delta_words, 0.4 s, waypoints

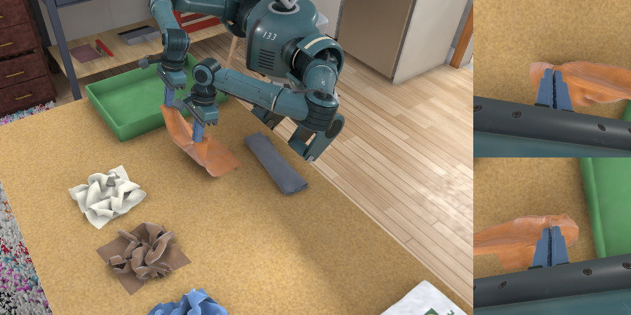R -208 828 1126, -18 98 -9, -51 -1 86, 3. L -108 830 960, -17 98 -10, -51 0 86, 2. Base. Camera 999, 0 69 73, 100 -1 0

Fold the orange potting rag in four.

R left 29 down 21 near 17 tipaway 0 open 1 L left 29 down 20 near 17 tipaway 0 open 1 B500500500
